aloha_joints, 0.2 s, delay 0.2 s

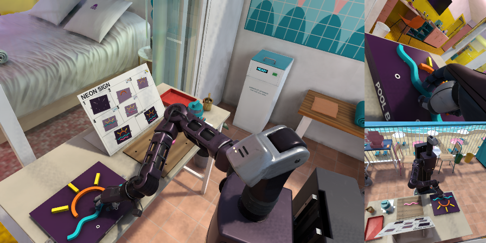R joints 90 35 -114 127 22 -68 95, 467 -22 40, 22 6 -97, 92 32 23, 18, tips 13 40 102, 18 71 105, 3 71 105, -7 27 56, -16 28 52. Torso joints 631. Base. Camera 139 314 812, 21 -74 -64, -94 -33 8
[1.579, 0.613, -1.995, 2.217, 0.377, -1.181, 1.665, 0.23, 0.013, 0.040, 0.102, 0.018, 0.071, 0.105, 0.003, 0.071, 0.105, -0.007, 0.027, 0.056, -0.016, 0.028, 0.052, 0.631, 0.000, 0.000, 0.000]

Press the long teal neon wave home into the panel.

[1.615, 0.611, -1.983, 2.217, 0.476, -1.167, 1.627, 0.18, 0.013, 0.040, 0.102, 0.017, 0.070, 0.105, 0.006, 0.066, 0.108, -0.008, 0.027, 0.057, -0.016, 0.028, 0.052, 0.630, 0.000, 0.000, 0.000]
